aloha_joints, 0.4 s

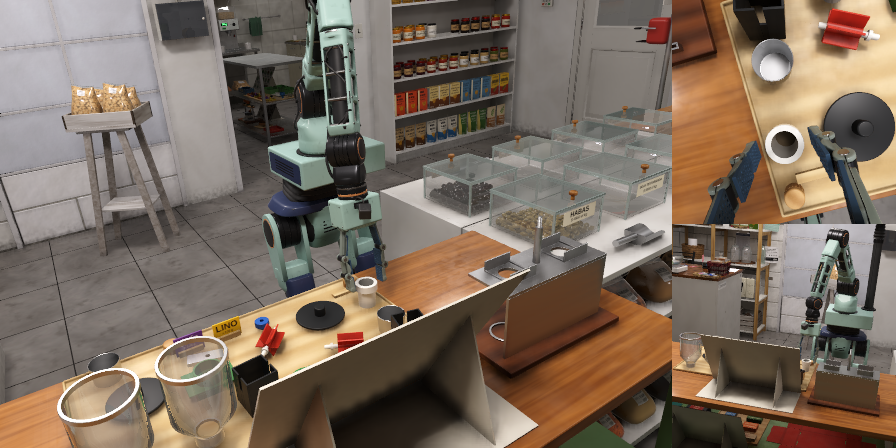R joints 17 35 -5 124 30 12 -48, 442 -142 75, 17 -1 -98, -2 -100 0, 66. Torso joints 438. Base. Camera 1284 -668 647, -80 44 -41, 51 86 -8
[0.289, 0.618, -0.091, 2.171, 0.527, 0.217, -0.846, 0.48, 0.438, 0.000, 0.000, 0.000]

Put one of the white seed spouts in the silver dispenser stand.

[0.290, 0.618, -0.090, 2.173, 0.527, 0.215, -0.847, 0.13, 0.438, 0.000, 0.000, 0.000]
